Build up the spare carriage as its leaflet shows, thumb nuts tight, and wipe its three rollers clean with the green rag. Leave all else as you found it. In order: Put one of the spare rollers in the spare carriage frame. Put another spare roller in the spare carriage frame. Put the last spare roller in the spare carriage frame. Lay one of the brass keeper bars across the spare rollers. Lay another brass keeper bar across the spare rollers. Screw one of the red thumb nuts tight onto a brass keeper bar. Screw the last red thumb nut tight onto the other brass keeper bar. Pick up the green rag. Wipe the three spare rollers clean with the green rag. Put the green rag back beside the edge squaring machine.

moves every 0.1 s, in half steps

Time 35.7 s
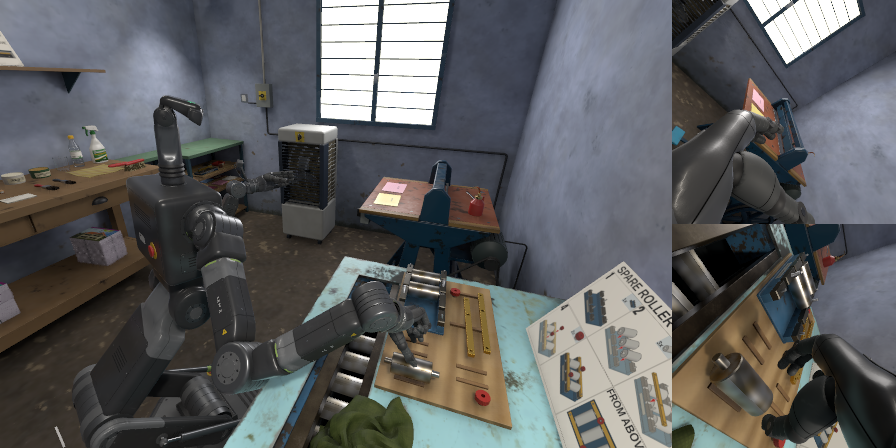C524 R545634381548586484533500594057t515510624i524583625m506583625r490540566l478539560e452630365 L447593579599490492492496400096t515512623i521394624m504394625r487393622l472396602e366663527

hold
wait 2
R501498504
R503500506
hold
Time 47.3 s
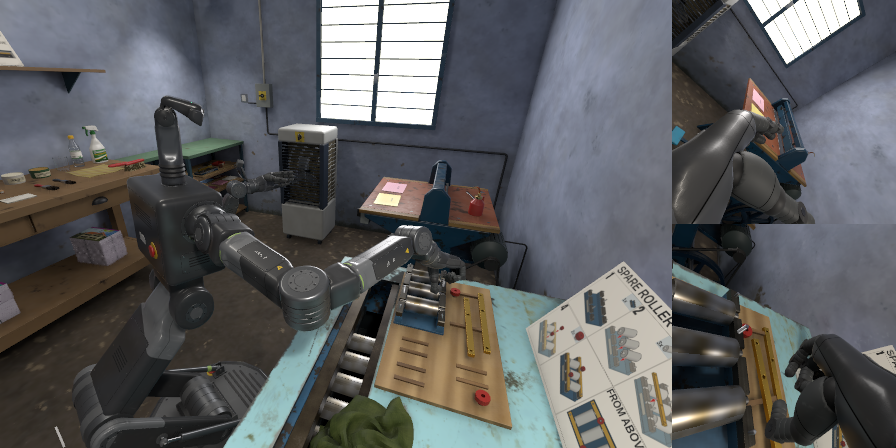C524 R577626428525596490583484554018t517523606i518568608m506544574r490540566l478539559e483592372 L447594579599490492492496400096t515512623i521394624m504394625r487393622l472396602e366663527

R525498493517534508500t500501500i500499500
R525498493517534508500t500503500
R525498493517536508500t500502499i500496499m500500499l501500500
R525498491515534508500t500501500i499500500m501500500
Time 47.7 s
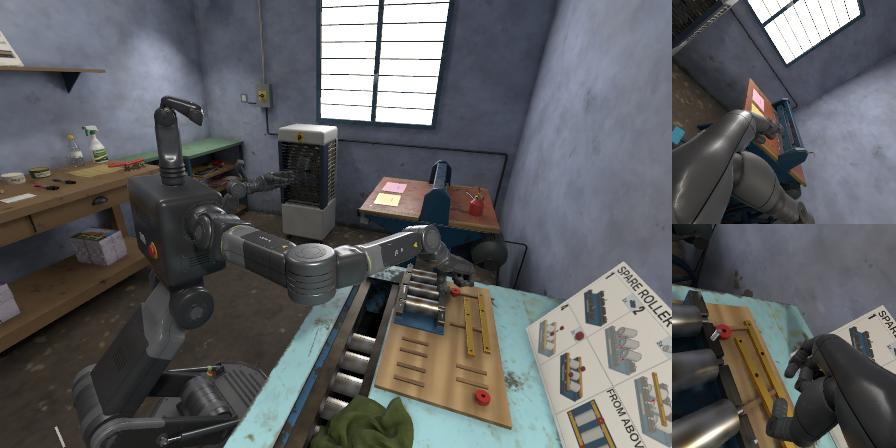C524 R582626426518598496593484533015t517525606i517567608m506543574r490540566l478539559e486580375 L447594579599490492492496400096t515512623i521394624m504394625r487393622l472396602e366663527

R525498491515534508500t500501500i500501500
R525498493517534508500
R525500493517534508500m499500500
R523498491517534508500m499500500
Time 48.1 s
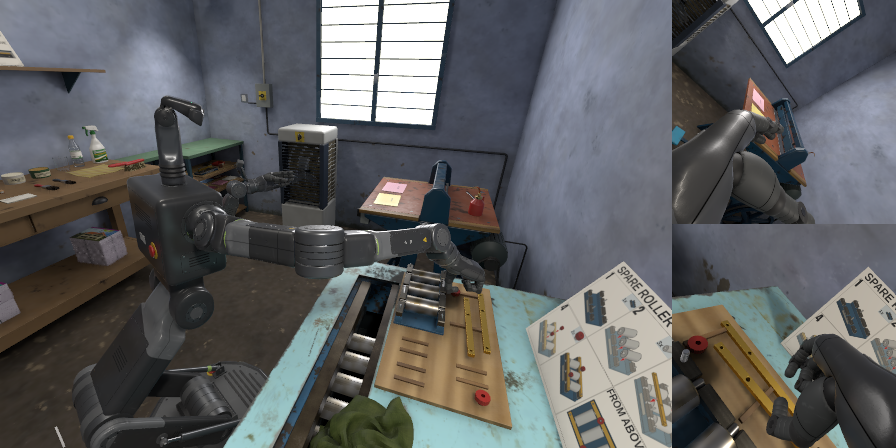C524 R588627424511599505599489504014t517526606i517568608m506543574r490540566l479539559e490571381 L447594579599490492492496400096t515512623i521394624m504394625r487393622l472396602e366663527

R523498491515534508500
R523500491515534508500
R521502493515534508500
R519512491515532508500
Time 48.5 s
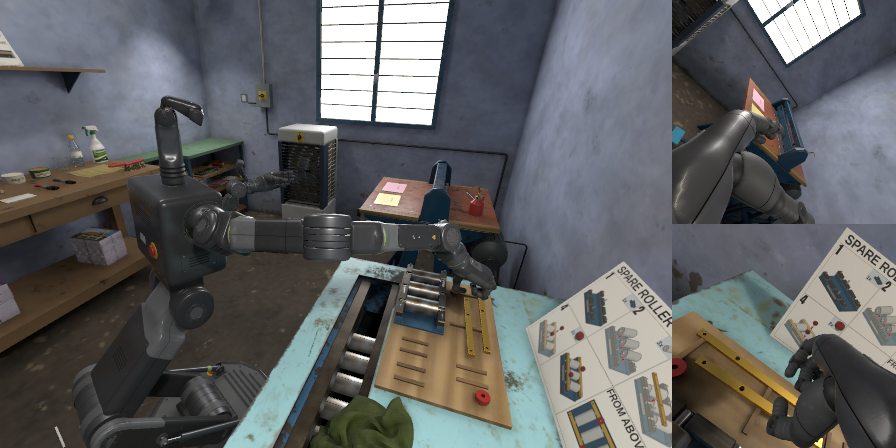C524 R593628423507599515598496478014t517526606i517568608m506543574r490540566l479539559e493567388 L447594579599490492492496400096t515512623i521394624m504394625r487393622l472396602e366663527

R517524494513528506500
R513538494508520503500
R508544497
R500534498502502500500
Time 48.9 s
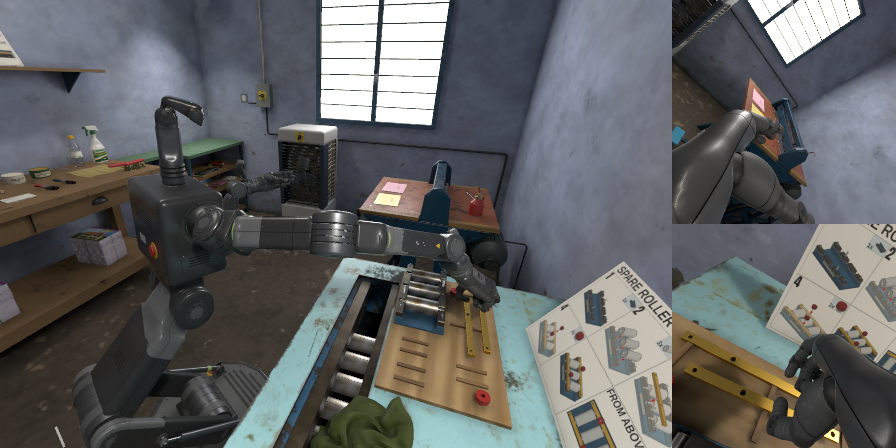C524 R596636422507598519595500467014t517526606i517568608m506543574r490540566l479539559e496569394 L448594579599490492492496400096t515512623i521394624m504394625r487393622l472396602e366663527

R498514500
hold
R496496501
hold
